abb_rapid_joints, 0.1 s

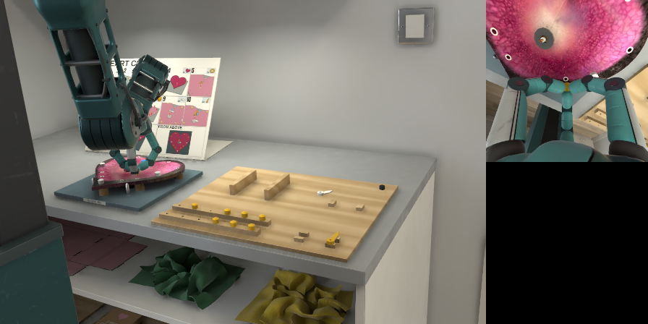R joints -28 12 95 38 -92 115, 388 239 918, -1 0 -100, 17 -99 0, 8, tips 0 -13 136, 11 6 135, -10 6 136. Torso joints 800. Base. Camera -411 -641 1314, 77 55 -32, 56 -82 -7
MoveAbsJ [-27.8,11.6,95.1,37.7,-92.1,114.6], vmax, fine, tool0;
g_MoveTo 7.9;
Set_thumb [0.0,-12.5,136.0];
Set_index [10.8,6.2,135.5];
Set_middle [-10.2,5.9,135.6];
Set_torso [800.2];
Set_base [0.0,0.0,0.0];

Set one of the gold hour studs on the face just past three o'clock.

MoveAbsJ [-27.9,11.7,93.9,37.9,-90.8,113.9], vmax, fine, tool0;
g_MoveTo 0.0;
Set_thumb [0.0,-11.3,135.1];
Set_index [8.8,5.2,134.4];
Set_middle [-8.2,4.9,134.5];
Set_base [0.1,0.0,0.0];
